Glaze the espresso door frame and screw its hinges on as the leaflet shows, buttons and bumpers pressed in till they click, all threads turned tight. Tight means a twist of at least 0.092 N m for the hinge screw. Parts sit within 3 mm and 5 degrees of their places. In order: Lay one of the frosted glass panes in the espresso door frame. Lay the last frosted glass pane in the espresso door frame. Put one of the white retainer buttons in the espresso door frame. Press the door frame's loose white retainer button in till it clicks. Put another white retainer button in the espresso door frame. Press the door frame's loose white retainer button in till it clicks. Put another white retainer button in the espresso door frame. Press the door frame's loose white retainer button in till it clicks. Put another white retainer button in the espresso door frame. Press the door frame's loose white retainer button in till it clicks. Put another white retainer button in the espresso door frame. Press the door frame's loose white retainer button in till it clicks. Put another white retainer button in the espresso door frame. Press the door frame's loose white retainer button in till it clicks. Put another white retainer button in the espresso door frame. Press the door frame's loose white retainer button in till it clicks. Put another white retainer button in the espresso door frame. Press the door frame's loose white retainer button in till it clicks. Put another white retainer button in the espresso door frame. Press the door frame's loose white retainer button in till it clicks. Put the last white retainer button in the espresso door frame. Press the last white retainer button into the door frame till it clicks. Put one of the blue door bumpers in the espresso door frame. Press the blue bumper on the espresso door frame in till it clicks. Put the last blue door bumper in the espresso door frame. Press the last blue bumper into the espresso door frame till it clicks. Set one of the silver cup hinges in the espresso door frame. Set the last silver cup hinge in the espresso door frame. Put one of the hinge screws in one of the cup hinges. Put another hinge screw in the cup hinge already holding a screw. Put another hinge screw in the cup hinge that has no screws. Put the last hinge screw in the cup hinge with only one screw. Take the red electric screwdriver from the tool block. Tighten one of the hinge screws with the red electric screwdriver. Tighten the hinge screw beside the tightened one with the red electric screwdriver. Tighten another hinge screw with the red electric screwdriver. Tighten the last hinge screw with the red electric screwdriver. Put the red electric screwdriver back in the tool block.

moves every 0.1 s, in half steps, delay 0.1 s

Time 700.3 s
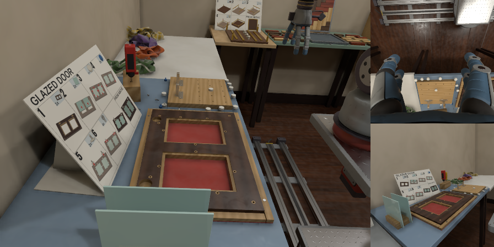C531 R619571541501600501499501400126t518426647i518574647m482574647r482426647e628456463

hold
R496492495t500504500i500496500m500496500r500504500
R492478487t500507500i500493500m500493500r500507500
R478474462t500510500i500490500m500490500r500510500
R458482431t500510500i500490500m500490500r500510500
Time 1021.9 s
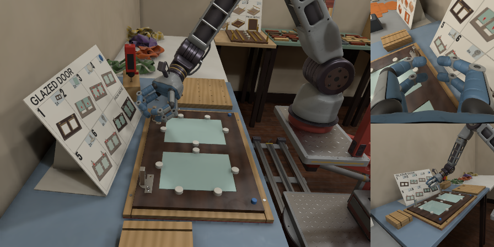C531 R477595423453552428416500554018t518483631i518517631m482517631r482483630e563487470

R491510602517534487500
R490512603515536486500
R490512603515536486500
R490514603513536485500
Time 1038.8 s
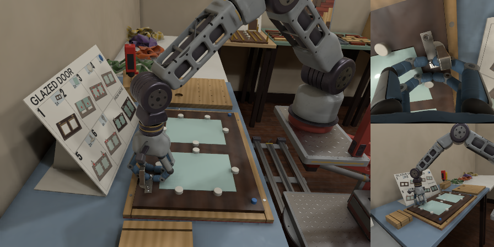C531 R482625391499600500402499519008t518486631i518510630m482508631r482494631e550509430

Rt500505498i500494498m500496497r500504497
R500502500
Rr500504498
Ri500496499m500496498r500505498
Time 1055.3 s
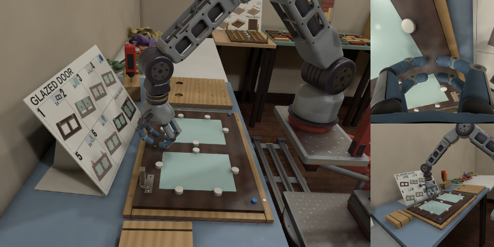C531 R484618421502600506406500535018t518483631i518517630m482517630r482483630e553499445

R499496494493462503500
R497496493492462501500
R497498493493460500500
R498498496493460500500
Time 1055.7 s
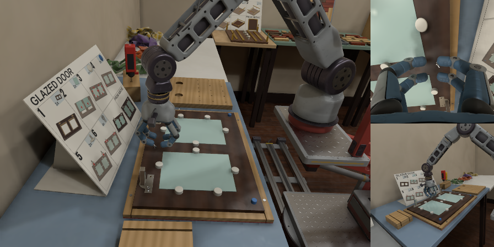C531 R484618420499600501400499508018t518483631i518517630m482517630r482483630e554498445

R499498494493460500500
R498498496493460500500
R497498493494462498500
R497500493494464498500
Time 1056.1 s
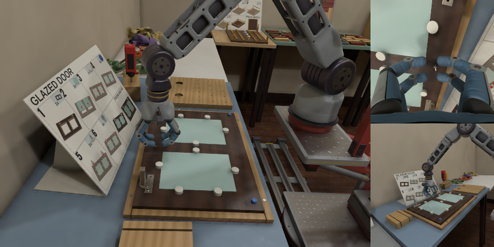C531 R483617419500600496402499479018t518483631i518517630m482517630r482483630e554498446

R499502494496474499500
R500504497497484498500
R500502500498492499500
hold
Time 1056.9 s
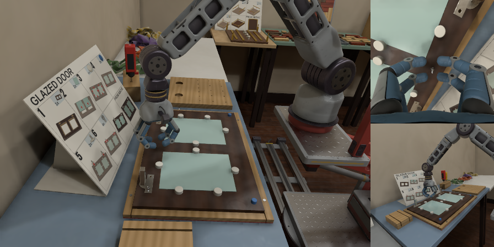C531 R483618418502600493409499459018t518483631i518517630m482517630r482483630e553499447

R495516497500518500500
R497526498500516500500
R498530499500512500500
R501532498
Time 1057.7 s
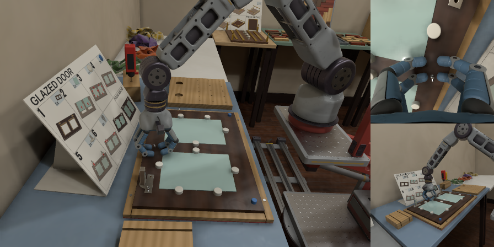C531 R482625417501600493404499472018t518483631i518517630m482517630r482483630e550502446

Rt500503500i500499500m500499500r500501500
Rt500506500i500496500m500495500r500505500
hold
Rt500504500i500496500m500495500r500505500
Rt500503500i500496500m500495500r500505500
Rt500503500i500496500m500495500r500505500
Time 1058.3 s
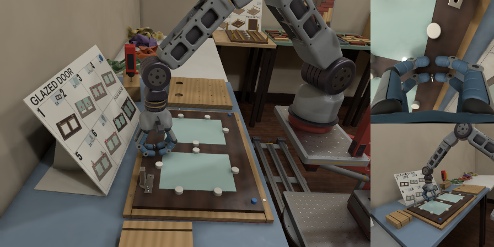C531 R482625417501600493404499472009t518488631i518513630m482512630r482488630e550502446

Rt500503500i500496500m500498500r500505500
Rt500504500i500496501m500501500r500499500
Rt500504500i500496501
R500502500t500504500i500495500
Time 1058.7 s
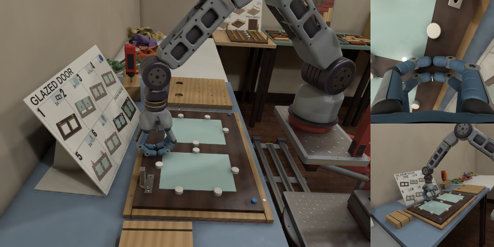C531 R482625417501600493404499472001t518492631i518509630m482511631r482490631e550502446

Rt500500499i500498498m500496498r500505498
Rt500500498i500498497m500495498
hold
Rt500501499i500497499m500495499r500505499
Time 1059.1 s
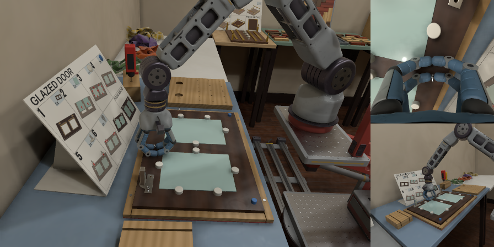C531 R482625417501600493404499472000t518493631i518507630m482511631r482490630e550502446

Rm500495498
hold
R500498500i500498499
R500492500
R500488500
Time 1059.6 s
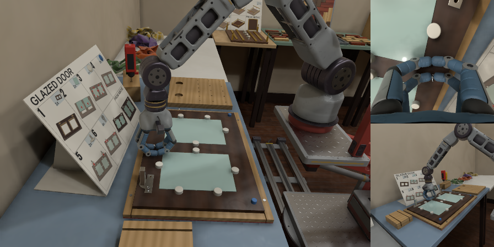C531 R482625417501600493404499472000t518493630i518506630m482510631r482491631e550502446

R498484499
R498480496492504497500
R499480492482508494500
R499482487473512493500
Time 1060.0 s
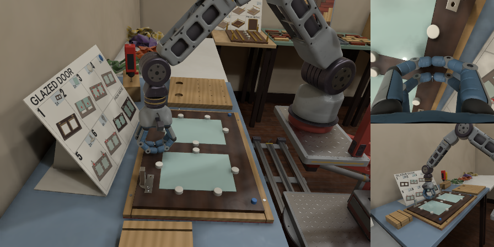C531 R482621416501600491404499473000t518493630i518506630m482510631r482491631e551501446

R500482483469514492500
R500484480464516492500
R498486479463516493500
R497488476465516494500
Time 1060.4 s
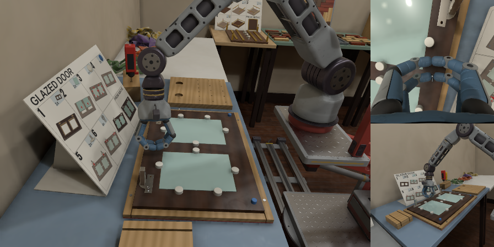C531 R482618413504595470402499482000t518493630i518506630m482510631r482491631e551500451

R499488474465514494500
R500490476463514496500
R499490477462516498500
R497490476464516499500
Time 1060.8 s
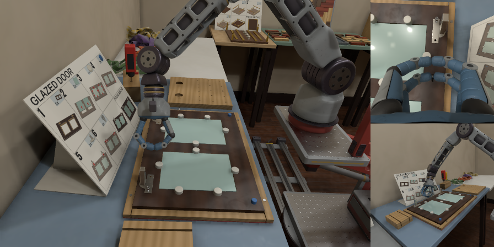C531 R482615407503585447400499493000t518493630i518506630m482510631r482491631e549500455

R499492474464516499500
R501494474464516499500
R500494476464516502500
R499494474463516503500
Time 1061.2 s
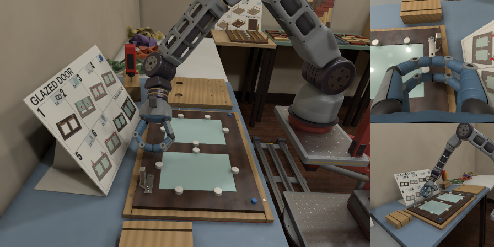C531 R481613401496569427400500505000t518493630i518506630m482510631r482491631e547501458

R499494474463516503500
R500496473463516503500
R500496473464516506500
R500498473465516507500
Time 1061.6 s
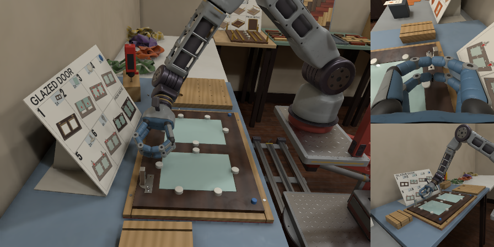C531 R481611395486548413401500516000t518493630i518506630m482510631r482491631e544505459

R500500473465516507500
R500500473465514507500
R500504476470514508500
R502510484478510507500
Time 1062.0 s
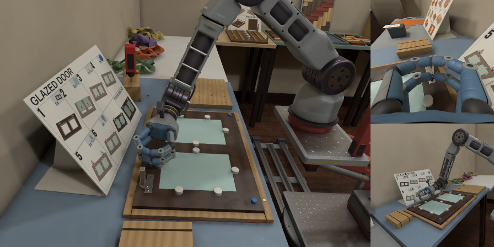C531 R480610389475525407403500526000t518493630i518506630m482510631r482491631e540511456

R501514491487506505500
R500512497
hold
hold
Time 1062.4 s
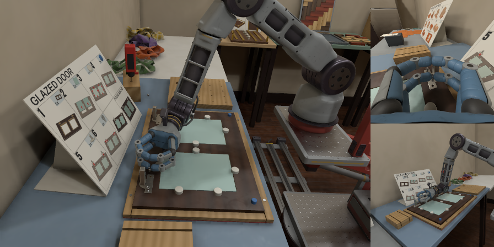C531 R480612387469514406405499531000t518493630i518506630m482510631r482491631e536516454

hold
hold
R502508501
R500514503
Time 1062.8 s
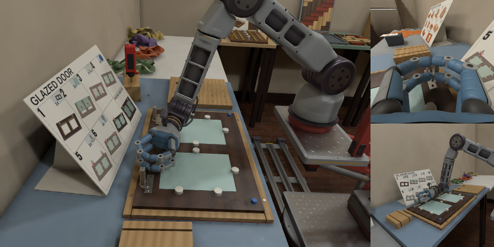C531 R480612387469514406405499531000t518493630i518506630m482510631r482491631e536517454

R499516502
R500514500
R501512498
R500508497
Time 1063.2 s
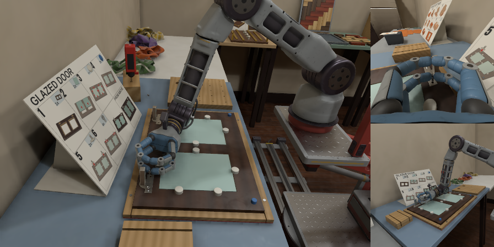C531 R480615387469514406405499531000t518493630i518506630m482510631r482491631e535519453

R498504499
R498504499
R500504500
hold
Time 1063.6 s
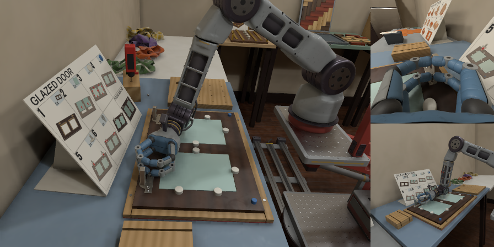C531 R480616387469514406405499531000t518493630i518506630m482510631r482491631e534520453

R500502500
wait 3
R502500501
R502502504
hold
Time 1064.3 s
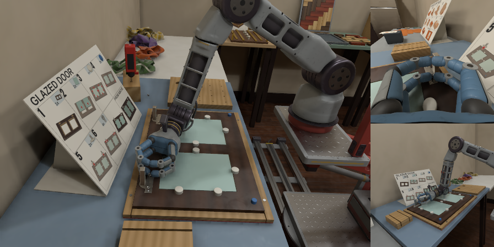C531 R480617387469514406405499531000t518493630i518506630m482510631r482491631e534520453

R502502504
hold
hold
R500502500
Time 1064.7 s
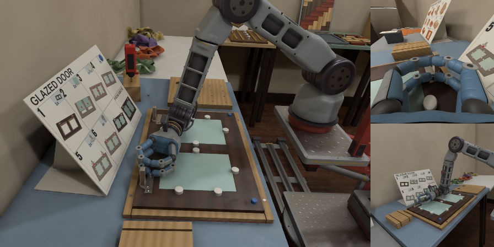C531 R481617388469514406405499531000t518493630i518506630m482510631r482491631e534520454

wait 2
R500500500
hold
Rt500499500i500501499m500498498r500502498
Rt500495500i500506500m500502499r500497499
Rt500492501i500509500m500505499r500494499
Ri500508501m500505500r500493500
Rt500496500
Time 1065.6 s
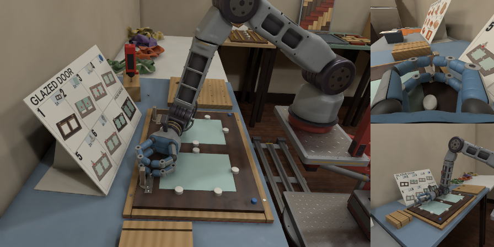C531 R481617388469514406405499531006t518489630i518511630m482512630r482489630e534521454

Rr500498500
hold
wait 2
R500480500
R498456503503496500500t500498500i500501500m500501500r500499500
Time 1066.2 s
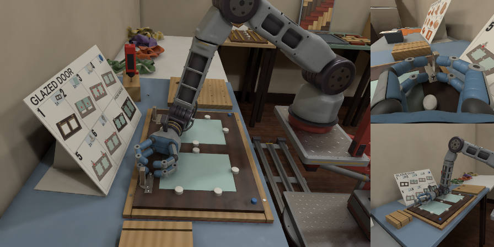C531 R481617388469514406405499531015t518485630i518515631m482515631r482485630e534521454

R496426512510486497500t500495500i500505500m500505500r500495500
R494410525516476494500t500494500
R493404541521470495500
R489414556522468496500i500502500m500502500r500498500
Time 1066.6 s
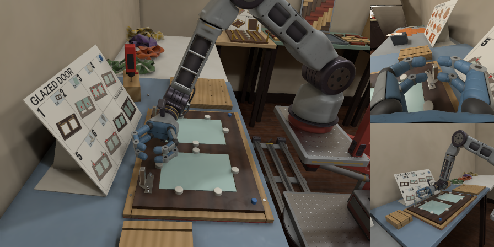C531 R480604390478520405403500523022t518481630i518519631m482519631r482481630e540510458

R488428568524468497500
R488438575524466500500i500501500r500499500
R487448580524466500500
R488454582523468502500
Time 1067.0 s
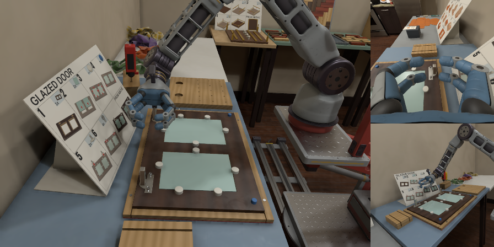C531 R479589403499536407400499500026t518479630i518521631m482521631r482479630e547501466

R488462582523468502500
R490466583522466503500
R488474585522466503500
R488476585521466505500
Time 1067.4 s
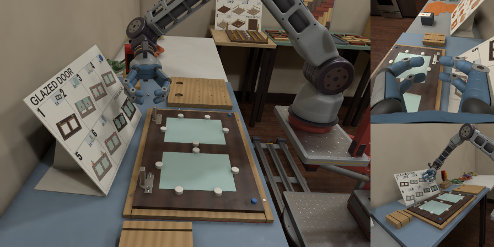C531 R477581421519551416403499478027t518479630i518521631m482521631r482479631e547501473

R488480585521468508500
R488484585520468510500
R488488585519466511500
R488492585519466511500
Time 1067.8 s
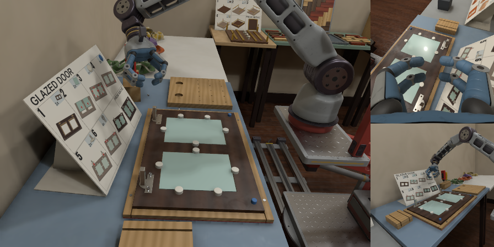C531 R476576440533565431410500457027t518479630i518521631m482521631r482479631e544504477

R490494586519466511500
R490498586518466513500
R490502586517466514500
R491504585517466517500
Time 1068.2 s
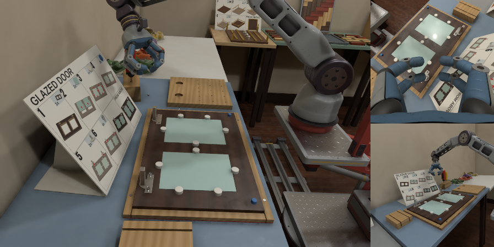C531 R474575458541576450422500437027t518479630i518521631m482521631r482479631e540509480

R493506586516468519500
R493510586514468518500
R493514586514466518500
R491518585513466519500
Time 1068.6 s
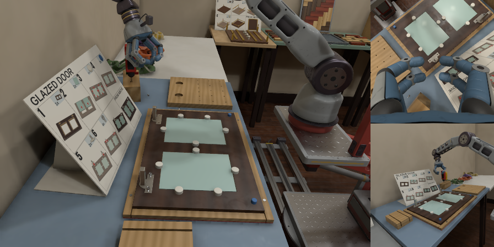C531 R472577477540586468438500421027t518479630i518521631m482521631r482479631e540510484

R493520586512468521500
R491526585510468520500
R494530584509468521500
R493536581508468523500
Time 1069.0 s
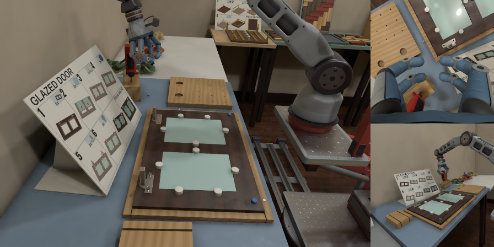C531 R471581495533593485458500409027t518479630i518521631m482521631r482479631e541509487

R495542580508468523500
R494552577507468525500
R497560574505468523500
R497570566503468524500
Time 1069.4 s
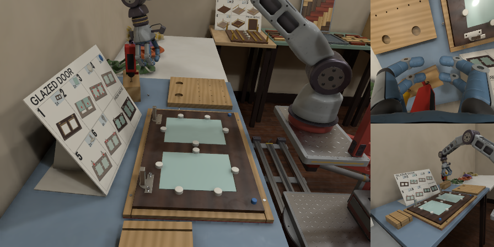C531 R469590512520598496480500402027t518479630i518521631m482521631r482479631e545506492

R496588554503468524500
R501596540501470523500
R501600523500478517500
R501594508499488512500
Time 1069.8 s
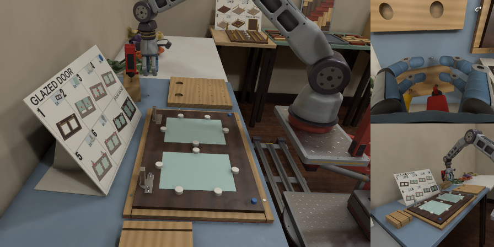C531 R468607524505600500503500400027t518479630i518521631m482521631r482479631e547505497

R500572500
R503548500
R500522500502500501500
hold
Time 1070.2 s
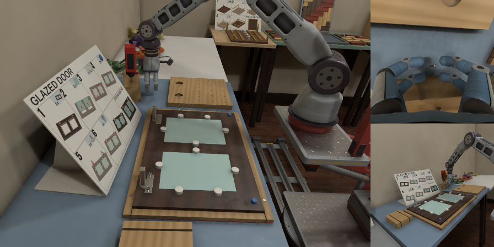C531 R468622525500600500508500400027t518479630i518521631m482521631r482479631e544510499

R500500500
hold
R500502500
R500508500500496500500
R500516500500492500500
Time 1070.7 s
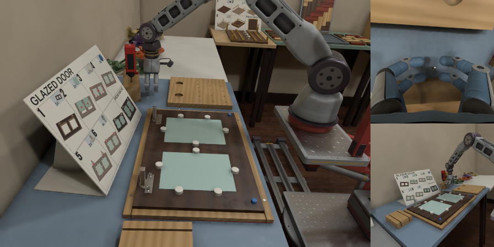C531 R468623525499600501508501400027t518479630i518521631m482521631r482479631e544510499

R500526500500488500500
R500532500499488502500
R502530501
R502520501500498500500
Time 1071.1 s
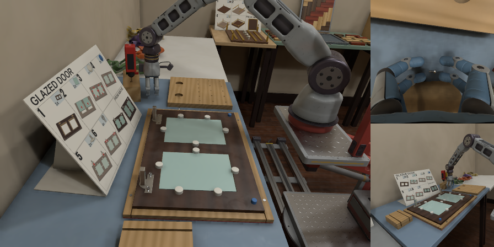C531 R468628525499600500515500401027t518479630i518521631m482521631r482479631e542512500

R500512500
hold
hold
Rt500502500i500498500m500498500r500501500
Rt500506500i500495500m500495500r500505500
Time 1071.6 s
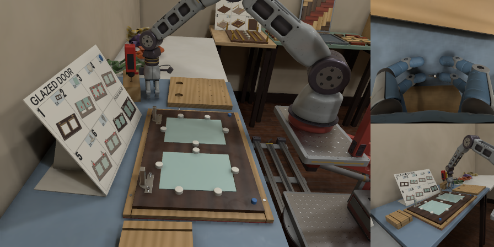C531 R468631526499600500516500401026t518479630i518521630m482521630r482479630e541513500

hold
Ri500495500m500495500r500505500
Rt500502500i500495500m500495500r500505500
Rt500502500i500495500m500495500r500505500
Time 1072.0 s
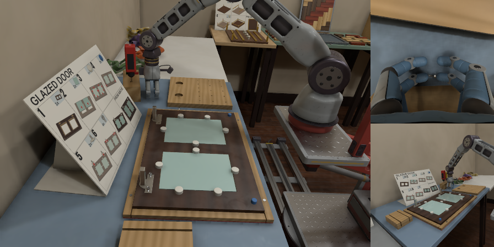C531 R468631526499600500516500401016t518484630i518516630m482515630r482484630e541513500

Rt500503500i500495500m500495500r500505500
Rt500503500i500495500m500501500r500499500
Rt500504500i500495500
Rt500504500i500495500m500500499
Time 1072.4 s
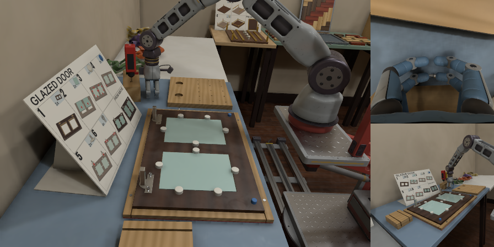C531 R468631526499600500516500401007t518487630i518510630m482514631r482485631e541513500

Rt500504500i500495500
R500502500t500504500
Rt500504500
hold
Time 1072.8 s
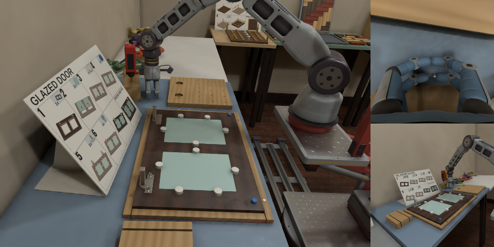C531 R468631526499600500516500401000t518492631i518506631m482514630r482485630e541513500

Rt500501500i500499500
Rt500500499i500496498m500497499r500503499
Rt500502498i500494497m500495498r500506498
hold
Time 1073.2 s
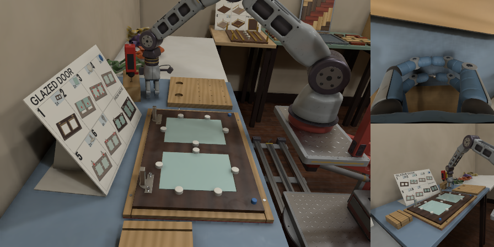C531 R468631526499600500516500401000t518492630i518505631m482514630r482485630e541513500

Rm500495498
hold
hold
R500494500
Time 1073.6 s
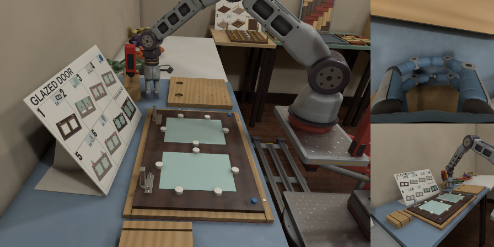C531 R468631526499600500516500401000t518492630i518504630m482514630r482486630e541513500

R500486500
R500482500
R500484500
R500488500
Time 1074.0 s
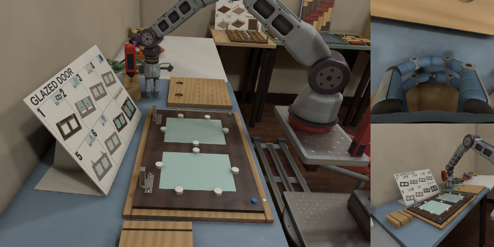C531 R468628526499600500516500401000t518492630i518504630m482513630r482486631e542512500

hold
hold
R504492501
R513482502t500501499i500497498m500498499r500502498
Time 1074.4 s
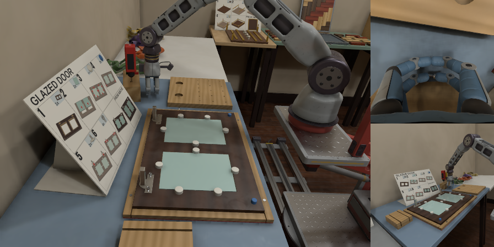C531 R468627526499600500516500401000t518492630i518504630m482513630r482486631e543512500

R541474505501498498500
R571474507500496497500t500501499i500498498
R592474509500496497500t500501499
R601480510501496496500i500498499r500503499
